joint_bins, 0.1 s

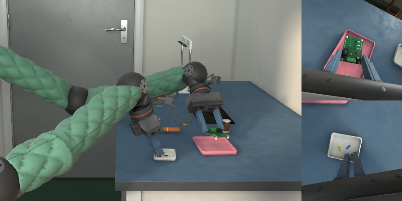R joints 61 28 -65 103 -129 86 38, 823 7 26, 36 19 -91, 45 -89 0, 10. L joints 52 27 -34 78 73 -76 142, 991 162 55, 30 -63 -72, -90 -43 0, 49. Torso joints 566. Camera 872 -1259 470, -6 97 -23, 100 6 3

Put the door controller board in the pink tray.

128 128 128 128 128 128 128 23 128 128 128 128 128 128 128 91 128
